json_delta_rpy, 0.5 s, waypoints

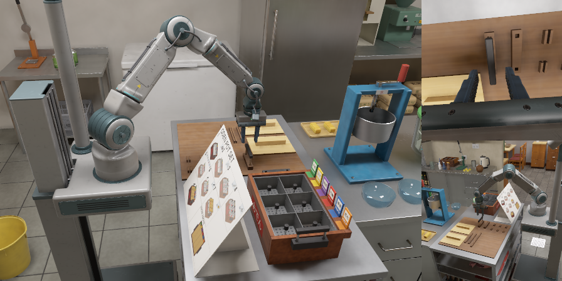R 570 165 126, 0 0 -100, -100 2 0, 42. Base. Camera 228 -1004 859, 13 84 -52, 99 -15 1

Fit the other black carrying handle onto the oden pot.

{"arm": {"position": {"x": 1.0, "y": 0.5, "z": -52.6}, "rotation": {"roll": 0.2, "pitch": 0.0, "yaw": 0.1}}, "base": {"forward": 0.1, "left": 0.0, "turn_left": 0.0}}
